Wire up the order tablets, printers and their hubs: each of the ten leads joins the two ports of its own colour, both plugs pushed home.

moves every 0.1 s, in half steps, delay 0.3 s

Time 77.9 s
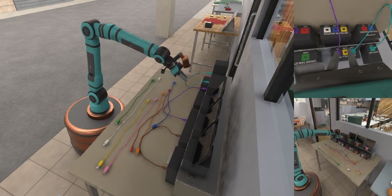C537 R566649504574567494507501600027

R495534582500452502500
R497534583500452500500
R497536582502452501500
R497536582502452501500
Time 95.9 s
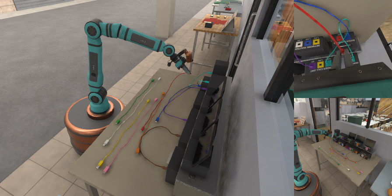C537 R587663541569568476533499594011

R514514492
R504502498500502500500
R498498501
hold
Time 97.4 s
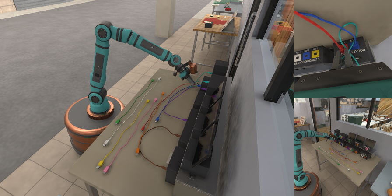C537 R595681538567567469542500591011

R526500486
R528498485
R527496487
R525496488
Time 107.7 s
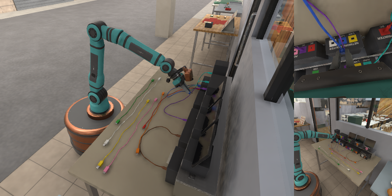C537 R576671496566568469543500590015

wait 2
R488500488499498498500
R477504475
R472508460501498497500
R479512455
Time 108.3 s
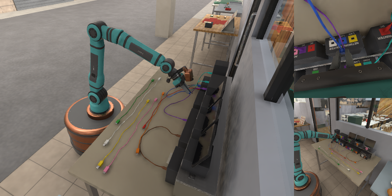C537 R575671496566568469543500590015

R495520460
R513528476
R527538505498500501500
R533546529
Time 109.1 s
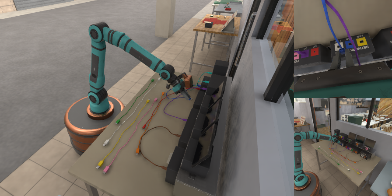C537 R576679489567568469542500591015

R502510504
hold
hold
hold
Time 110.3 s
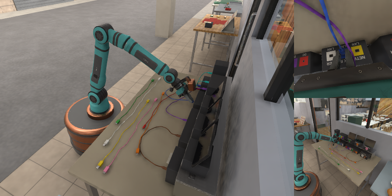C537 R583687493567568469542500591015

hold
hold
R505498498
R498498501
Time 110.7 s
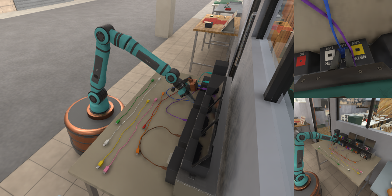C537 R585687492566569470542500591015

R496498502
hold
hold
hold
hold
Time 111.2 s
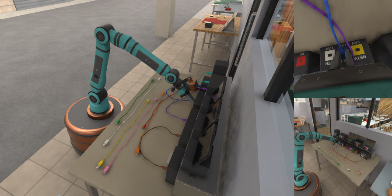C537 R585687492566568469542500591015

hold
hold
R498496501500500500512
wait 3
R491490504
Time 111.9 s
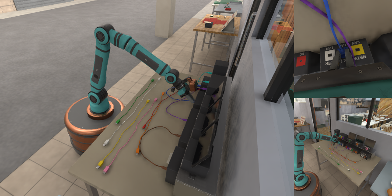C537 R585687492567568469542500591026

R476474511
R453450522500504500500
R434426533500508500500
R418412538500518500500
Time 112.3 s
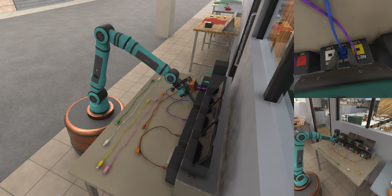C537 R584686492567568469542500591027

R413404540500526500500
R408408532500536500500
R406418517500542500500
R407438493500546500500
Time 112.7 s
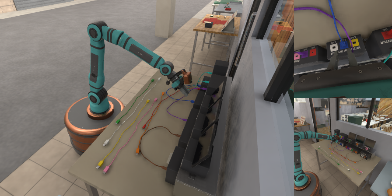C537 R571672498564568463550500587027

R412462469500548500500
R416488446500548500500
R421508430500548503500
R421518420500548503500
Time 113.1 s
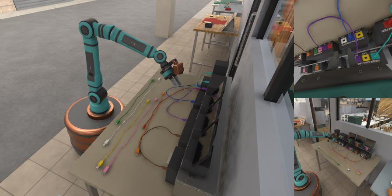C537 R556661500554568450568499573027

R424522414499548502500
R424522414500548500500
R423522414500548500500
R424522414500548500500
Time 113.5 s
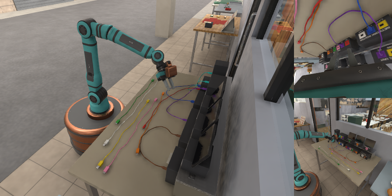C537 R542662487537568437587500550027

R425522414499548502500
R424522415499548502500
R423522415502548502500
R424522414500548502500
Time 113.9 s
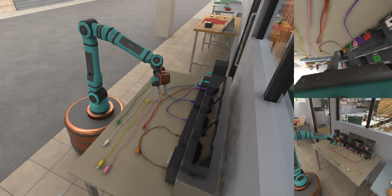C537 R529666472518568429597499523027

R424524414500548502500
R426524416500548502500
R426522419500548500500
R435520428500542500500
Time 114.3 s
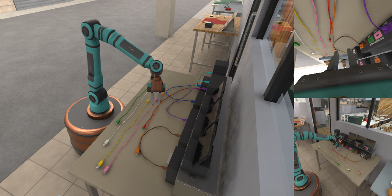C537 R514670455493568427600500490027

R447516445500532502500
R466510465501520502500
hold
R494502496500504500500
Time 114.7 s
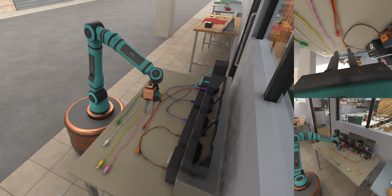C537 R503674443476568431594499467027

hold
hold
hold
R499496503
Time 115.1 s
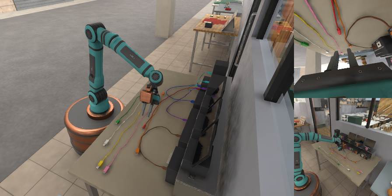C537 R500675439472568433592500461027

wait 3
R497518499500502500500
R494540496500504500500
R493572494500506500500
R493586494500506500500
R494580496
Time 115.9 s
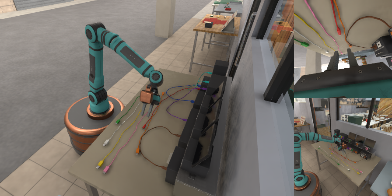C537 R500675439471568433592500461027

R497560497
R496530502
hold
hold
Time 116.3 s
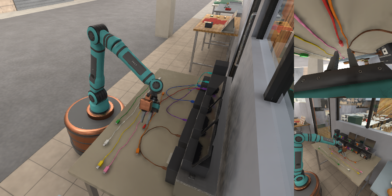C537 R499690438469568434591500458027

hold
R500498500500500500473
hold
hold
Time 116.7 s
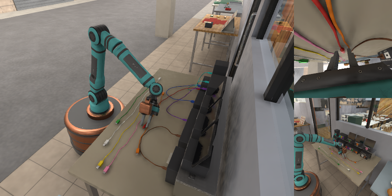C537 R499694438469568434591500457027

hold
R499494503
R499476503498498501500
R503452505498492501500
R513432509500480500500
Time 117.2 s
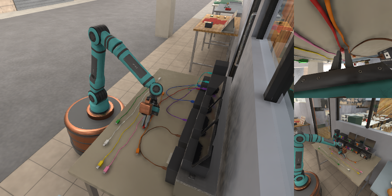C537 R499694437469569434590500457011

R524426515500468500500
R534432520499458498500
R540442524499454498500
R544450525499454498500
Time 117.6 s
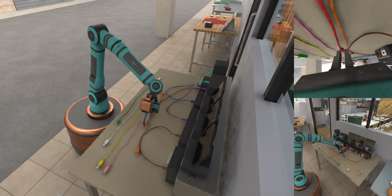C537 R500688438472568432592500462011

R544454526500454500500
R545460525500454500500
R545464526500454500500
R548472527500454498500
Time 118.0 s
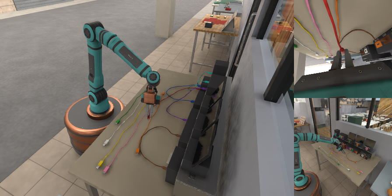C537 R507677441491568427599500488011

R550480529500454498500
R552488531500454498500
R554496531500454498500
R557500532500454500500
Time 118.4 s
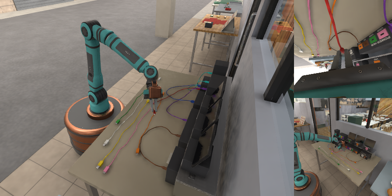C537 R516671446514568428598501519011

R558502532500454500500
R558502532501454498500
R557502533501454498500
R557500533501454498500
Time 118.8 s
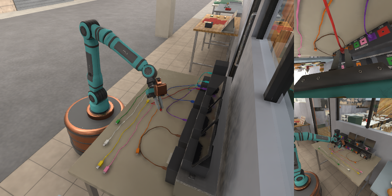C537 R527670452533568435589501546011

R558500533500454500500
R560498532501454499500
R560498531501454499500
R569498526502456499500
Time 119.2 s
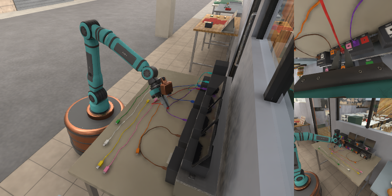C537 R537671457550568447572501569011

R578498515502460499500
R575498503502472499500
R560498492
R532496493
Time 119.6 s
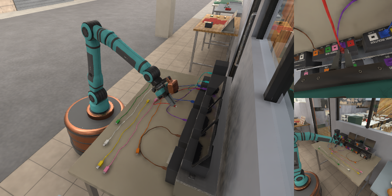C537 R547671462561568461553501585011

R514496496
hold
hold
hold
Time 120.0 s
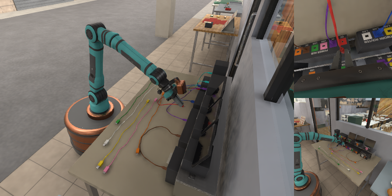C537 R558671461566569469543500590011

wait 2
R504518500496498497500
R510540498496498495500
R514562496
R513568494498500496500
R513558494
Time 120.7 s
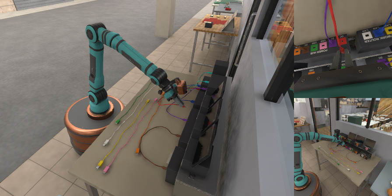C537 R559673460567568469542500591011

R513542494
R515522495
R517508494
R519500493
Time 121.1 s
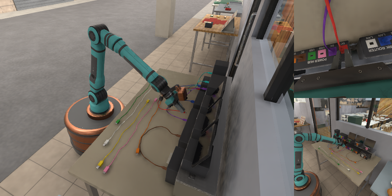C537 R562684459568566468542500591011

R520496491
R522498490
R524498489
R521496493
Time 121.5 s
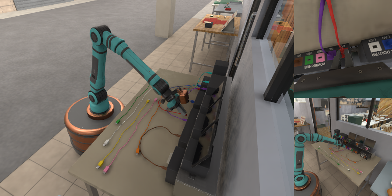C537 R565687458568566468542500591011

R517496494
hold
hold
R502496499
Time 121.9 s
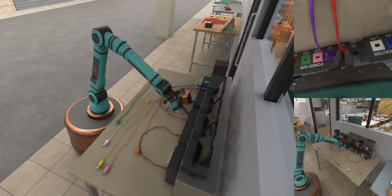C537 R568687456568567469542500591011

R496496502
R495496502
hold
hold
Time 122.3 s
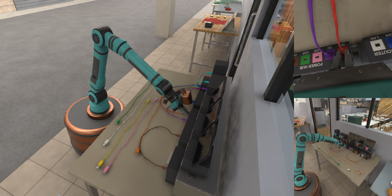C537 R568687456567567469542500591011

R497496503
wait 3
R497496503500500500516
hold
hold
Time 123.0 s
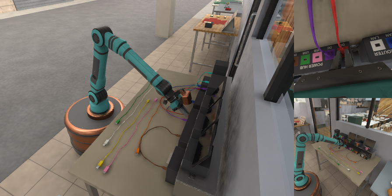C537 R568687456568566468542500591011

hold
R491490504
R476476511
R455452521500502500500
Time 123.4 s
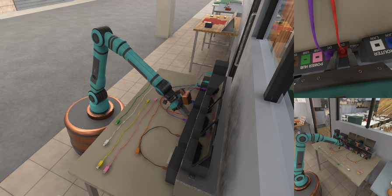C537 R568687456568566468542500591027

R435430532500506500500
R423414538500514500500
R415408540500522500500
R411410531501530502500
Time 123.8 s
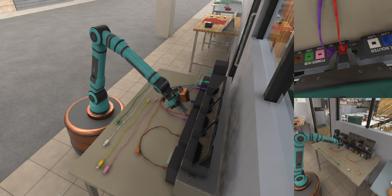C537 R563682458568566468543500591027

R406418515501538502500
R406438487499542503500
R411464457498546501500
R418490430500546500500
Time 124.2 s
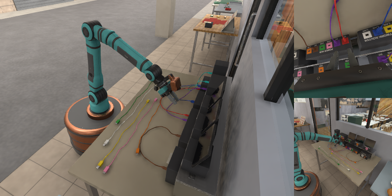C537 R548666465563566459555500584027

R423510411500546500500
R425518399501546501500
R427522397500546503500
R427524395500548500500
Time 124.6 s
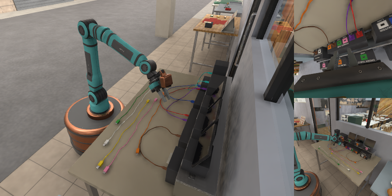C537 R533661457549567444575500566027

R425524396500548500500
R425524396500548500500
R427524395499546502500
R428524395499546502500
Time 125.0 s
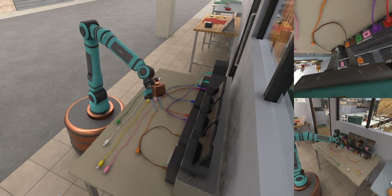C537 R518665436529567432592499539027

R426524396499546502500
R426524398500546500500
R429522401500546500500
R438520413500540500500
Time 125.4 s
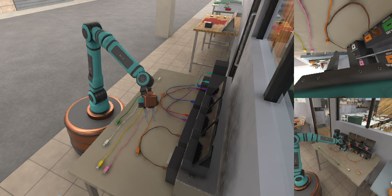C537 R505670417509568427599500512027

R452518433502532502500
R468510459500520502500
hold
R493498495
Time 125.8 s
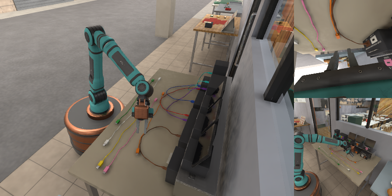C537 R495673402492568427599499489027

R498498500
hold
hold
hold
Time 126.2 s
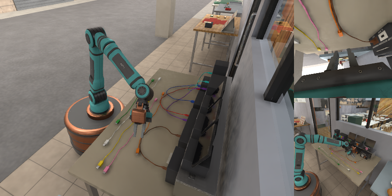C537 R492674399487568428598500483027

hold
R496514487500498500497
R493532471
R487560449502496500500
R488574443500494498500
R488572453500494498500
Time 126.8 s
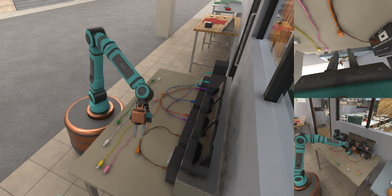C537 R492676397487568428599500483024

R492558473
R497540490
R498528498
R491516505
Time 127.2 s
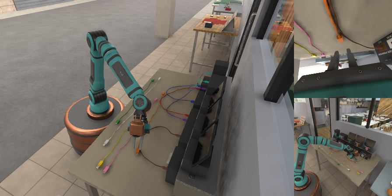C537 R490688388490568428599500486024

R485508512
R485500520
R488498528
R494496531
